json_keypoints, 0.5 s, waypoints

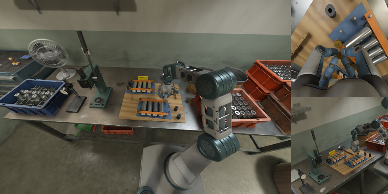R 542 57 925, 1 0 -100, -3 100 0, 19, tips 0 -18 156, 19 0 156, 0 19 157, -19 0 157. Base. Head 4 50. Camera 16 169 1543, 64 5 -77, 8 -100 0
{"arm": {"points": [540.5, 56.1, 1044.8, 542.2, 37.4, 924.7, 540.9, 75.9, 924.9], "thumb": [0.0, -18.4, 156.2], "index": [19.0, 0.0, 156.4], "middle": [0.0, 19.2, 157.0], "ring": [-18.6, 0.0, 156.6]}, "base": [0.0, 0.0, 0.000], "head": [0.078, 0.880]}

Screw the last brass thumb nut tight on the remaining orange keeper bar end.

{"arm": {"points": [457.4, 42.3, 1051.7, 467.3, 34.9, 931.8, 448.9, 49.7, 931.6], "thumb": [0.0, -6.0, 149.7], "index": [-1.5, 0.0, 144.6], "middle": [0.0, -2.4, 145.0], "ring": [2.3, 0.0, 144.9]}}
